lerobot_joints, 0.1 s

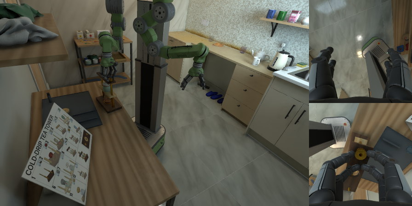R joints -32 -35 69 82 113 155 147, 352 -32 259, 1 -1 -100, 100 -3 1, 27, tips 18 -21 146, 18 22 146, -18 8 142, -18 -8 142. L joints 96 -58 84 79 49 -133 86, 53 464 237, 0 0 -100, 67 -74 0, 126, tips 18 74 147, 18 -74 147, -18 -74 147, -18 74 147. Torso joints 832. Base. Camera 1074 766 791, -71 -42 -57, -54 84 7
{"right_j1.pos": -31.8, "right_j2.pos": -35.2, "right_j3.pos": 68.8, "right_j4.pos": 82.1, "right_j5.pos": 113.0, "right_j6.pos": 155.2, "right_j7.pos": 146.8, "right_grip.pos": 21, "right_thumb_x.pos": 18.3, "right_thumb_y.pos": -20.5, "right_thumb_z.pos": 146.5, "right_index_x.pos": 18.4, "right_index_y.pos": 22.0, "right_index_z.pos": 146.4, "right_middle_x.pos": -18.4, "right_middle_y.pos": 8.3, "right_middle_z.pos": 141.8, "right_ring_x.pos": -18.4, "right_ring_y.pos": -8.2, "right_ring_z.pos": 141.8, "left_j1.pos": 95.9, "left_j2.pos": -57.8, "left_j3.pos": 83.7, "left_j4.pos": 79.3, "left_j5.pos": 49.2, "left_j6.pos": -133.3, "left_j7.pos": 85.6, "left_grip.pos": 100, "left_thumb_x.pos": 18.4, "left_thumb_y.pos": 74.0, "left_thumb_z.pos": 146.6, "left_index_x.pos": 18.4, "left_index_y.pos": -74.1, "left_index_z.pos": 146.5, "left_middle_x.pos": -18.4, "left_middle_y.pos": -74.1, "left_middle_z.pos": 146.5, "left_ring_x.pos": -18.4, "left_ring_y.pos": 74.1, "left_ring_z.pos": 146.5, "t1.pos": 831.9, "forward.pos": 0.0, "left.pos": 0.0, "turn_left.pos": 0.0}

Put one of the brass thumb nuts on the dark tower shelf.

{"right_j1.pos": -31.3, "right_j2.pos": -35.9, "right_j3.pos": 72.0, "right_j4.pos": 78.3, "right_j5.pos": 116.7, "right_j6.pos": 151.0, "right_j7.pos": 128.5, "right_grip.pos": 29, "right_thumb_x.pos": 18.3, "right_thumb_y.pos": -25.8, "right_thumb_z.pos": 146.4, "right_index_x.pos": 18.4, "right_index_y.pos": 26.5, "right_index_z.pos": 146.4, "right_middle_x.pos": -18.4, "right_middle_y.pos": 21.3, "right_middle_z.pos": 144.8, "right_ring_x.pos": -18.4, "right_ring_y.pos": -21.2, "right_ring_z.pos": 144.8, "left_j1.pos": 95.9, "left_j2.pos": -57.8, "left_j3.pos": 83.7, "left_j4.pos": 79.3, "left_j5.pos": 49.2, "left_j6.pos": -133.3, "left_j7.pos": 85.6, "left_grip.pos": 100, "left_thumb_x.pos": 18.4, "left_thumb_y.pos": 74.0, "left_thumb_z.pos": 146.6, "left_index_x.pos": 18.4, "left_index_y.pos": -74.1, "left_index_z.pos": 146.5, "left_middle_x.pos": -18.4, "left_middle_y.pos": -74.1, "left_middle_z.pos": 146.5, "left_ring_x.pos": -18.4, "left_ring_y.pos": 74.1, "left_ring_z.pos": 146.5, "t1.pos": 831.9, "forward.pos": 0.0, "left.pos": 0.0, "turn_left.pos": 0.0}
